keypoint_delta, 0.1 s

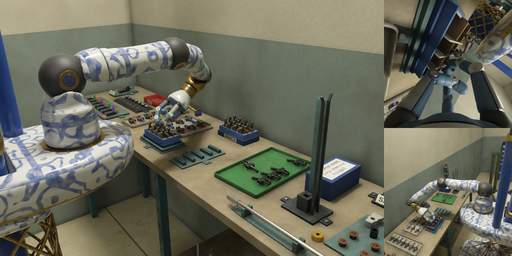R -135 468 1243, -64 59 -49, -46 -81 -37, 15, tips 0 27 100, 9 4 144, -8 3 144. Base. Camera 539, -1 37 93, 100 4 0

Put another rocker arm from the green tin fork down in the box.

R503505503495488493508512505t500500500i495499498m505499498 B500500500
